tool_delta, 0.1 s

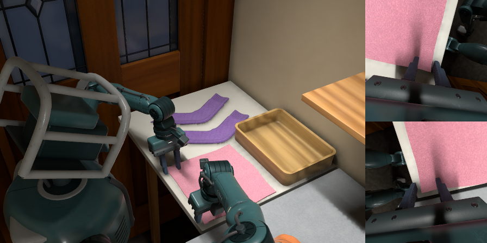R 68 894 728, -9 98 20, 89 -1 46, 44. L -33 895 915, 13 98 -17, -89 4 -46, 34. Base. Camera 1731, 0 61 79, 100 0 0

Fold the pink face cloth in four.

R499507504501500500478 L499496504497500500488 B500500500
